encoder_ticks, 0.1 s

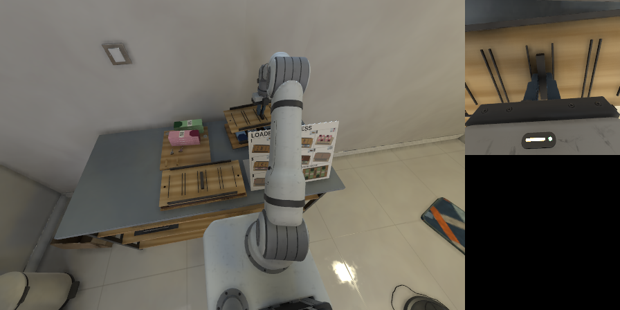R joints 14 49 71 0 60 -19, 708 -155 157, 0 0 -100, 10 -99 0, 13. Torso joints 482. Base. Head -10 53. Camera -3 136 755, 59 -11 -80, -18 -98 0
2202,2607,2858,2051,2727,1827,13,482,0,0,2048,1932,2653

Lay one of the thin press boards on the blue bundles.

2206,2617,2854,2049,2718,1824,0,482,0,0,2048,1932,2653
